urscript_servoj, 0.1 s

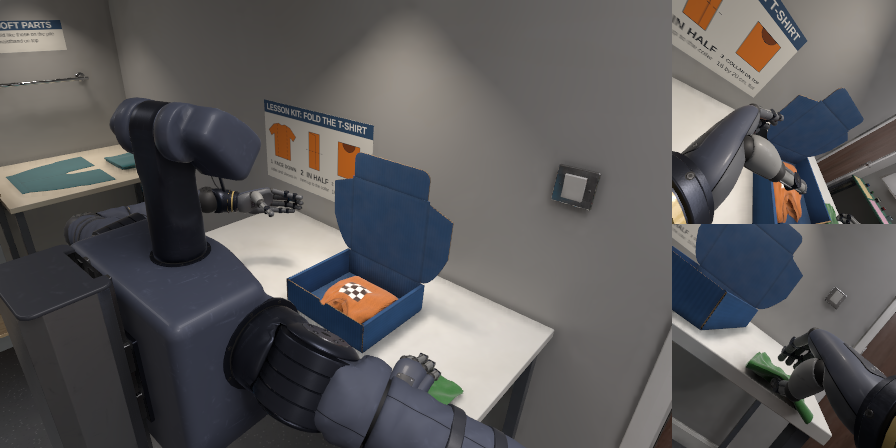R joints 52 65 -114 139 -52 -78 109, 411 -183 855, 69 10 -72, 71 11 70, 29, tips 15 26 124, 21 69 126, 4 70 125, -13 68 122, -28 70 110. L joints 8 74 -10 96 157 -38 2, 538 332 1048, 12 -99 -10, -99 -12 -1, 96, tips 15 13 123, 21 -106 124, 4 -107 125, -13 -107 122, -27 -101 104. Torso joints 647. Base. Camera -213 -516 1549, 67 59 -44, 67 -75 1
servoj([0.9157, 1.1294, -1.9849, 2.4237, -0.9145, -1.3577, 1.8965]) # right
rq_move(178) # right
set_thumb([0.015, 0.026, 0.124]) # right
set_index([0.021, 0.069, 0.126]) # right
set_middle([0.004, 0.070, 0.125]) # right
set_ring([-0.013, 0.068, 0.122]) # right
set_little([-0.028, 0.070, 0.110]) # right
servoj([0.1345, 1.2880, -0.1678, 1.6778, 2.7381, -0.6609, 0.0334]) # left
rq_move(0) # left
set_thumb([0.015, 0.013, 0.123]) # left
set_index([0.021, -0.106, 0.124]) # left
set_middle([0.004, -0.107, 0.125]) # left
set_ring([-0.013, -0.107, 0.122]) # left
set_little([-0.027, -0.101, 0.104]) # left
set_torso([0.647])
set_base([0.000, 0.000, 0.0000])

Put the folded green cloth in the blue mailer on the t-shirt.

servoj([0.9142, 1.1306, -1.9843, 2.4157, -0.9171, -1.3511, 1.9040]) # right
rq_move(201) # right
set_thumb([0.015, 0.031, 0.124]) # right
set_index([0.021, 0.063, 0.126]) # right
set_middle([0.004, 0.065, 0.125]) # right
set_ring([-0.013, 0.063, 0.122]) # right
set_little([-0.028, 0.065, 0.110]) # right
set_index([0.022, -0.105, 0.124]) # left
set_ring([-0.013, -0.106, 0.122]) # left
set_little([-0.028, -0.104, 0.103]) # left
set_base([0.000, 0.000, 0.0001])
